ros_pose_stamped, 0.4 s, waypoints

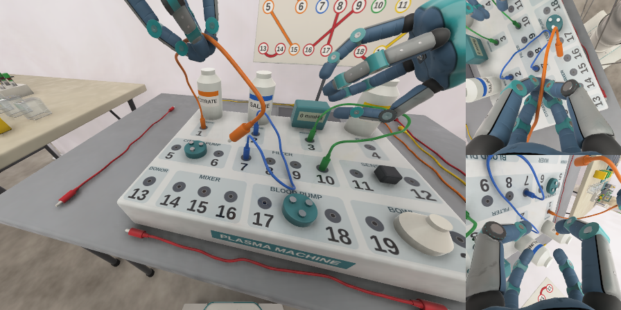R 373 -139 982, 30 74 -60, 66 29 69, 42, tips 0 -28 123, 28 0 123, 0 28 123, -28 0 123. L 366 34 1033, -11 -49 -86, -98 -6 16, 0, tips 0 4 122, 5 0 123, 0 -5 122, -5 0 123. Base. Head 0 41. Camera 161 0 1054, 75 0 -66, 0 -100 0
right_pose: {position: {x: 0.3734, y: -0.1388, z: 0.9821}, orientation: {x: -0.393, y: -0.803, z: -0.447, w: 0.033}}
right_gripper: {position: 0.0418}
right_thumb: {thumb_x: 0.0000, thumb_y: -0.0275, thumb_z: 0.1231}
right_index: {index_x: 0.0281, index_y: 0.0000, index_z: 0.1233}
right_middle: {middle_x: 0.0000, middle_y: 0.0277, middle_z: 0.1235}
right_ring: {ring_x: -0.0277, ring_y: 0.0000, ring_z: 0.1235}
left_pose: {position: {x: 0.3659, y: 0.0345, z: 1.0327}, orientation: {x: 0.717, y: -0.647, z: 0.126, w: 0.228}}
left_gripper: {position: 0.0000}
left_thumb: {thumb_x: 0.0000, thumb_y: 0.0038, thumb_z: 0.1219}
left_index: {index_x: 0.0052, index_y: 0.0000, index_z: 0.1227}
left_middle: {middle_x: 0.0000, middle_y: -0.0046, middle_z: 0.1222}
left_ring: {ring_x: -0.0051, ring_y: 0.0000, ring_z: 0.1234}
base: {forward: 0.0000, left: 0.0000, turn_left: 0.000}
head: {pan: 0.001, tilt: 0.716}

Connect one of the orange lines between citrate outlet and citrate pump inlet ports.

right_pose: {position: {x: 0.3396, y: -0.0915, z: 0.9782}, orientation: {x: -0.297, y: -0.800, z: -0.521, w: 0.034}}
right_gripper: {position: 0.0419}
right_thumb: {thumb_x: 0.0000, thumb_y: -0.0283, thumb_z: 0.1230}
right_index: {index_x: 0.0275, index_y: 0.0000, index_z: 0.1236}
right_middle: {middle_x: 0.0000, middle_y: 0.0273, middle_z: 0.1234}
right_ring: {ring_x: -0.0285, ring_y: 0.0000, ring_z: 0.1235}
left_pose: {position: {x: 0.3658, y: 0.0346, z: 1.0327}, orientation: {x: 0.717, y: -0.647, z: 0.126, w: 0.228}}
left_thumb: {thumb_x: 0.0000, thumb_y: -0.0299, thumb_z: 0.0852}
left_index: {index_x: -0.0373, index_y: 0.0000, index_z: 0.0622}
left_middle: {middle_x: 0.0000, middle_y: 0.0370, middle_z: 0.0636}
left_ring: {ring_x: 0.0380, ring_y: 0.0000, ring_z: 0.0615}
